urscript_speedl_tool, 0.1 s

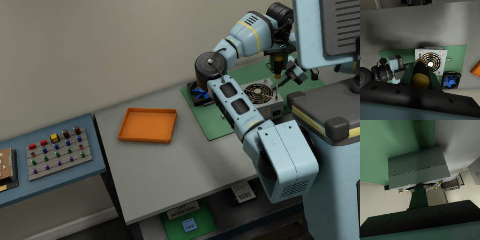R 234 1122 1231, -78 60 -19, 24 0 -97, 0. L 230 970 1169, 1 100 0, -100 1 -4, 31. Base. Camera 1235, -9 71 69, 99 13 0

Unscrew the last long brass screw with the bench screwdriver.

speedl(in_tool([0.000, 0.000, 0.000, 0.00, 0.00, 0.00]), a=5) # right
rq_move(254) # right
speedl(in_tool([-0.001, -0.011, 0.000, 0.00, 0.03, -2.21]), a=5) # left
rq_move(255) # left
set_base([0.000, 0.000, 0.00])
